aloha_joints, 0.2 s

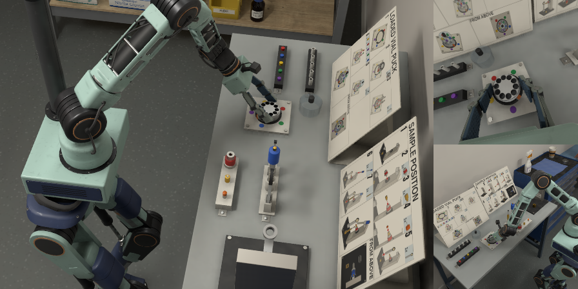R joints -34 44 22 113 84 -45 136, 486 341 42, 64 -4 -77, -7 -100 0, 70. Torso joints 382. Base. Camera 492 -1057 1536, -7 63 -77, 99 13 2
[-0.589, 0.760, 0.385, 1.966, 1.462, -0.777, 2.374, 0.51, 0.382, 0.000, 0.000, 0.000]

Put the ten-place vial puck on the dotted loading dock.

[-0.589, 0.761, 0.384, 1.966, 1.460, -0.776, 2.376, 0.57, 0.382, 0.000, 0.000, 0.000]
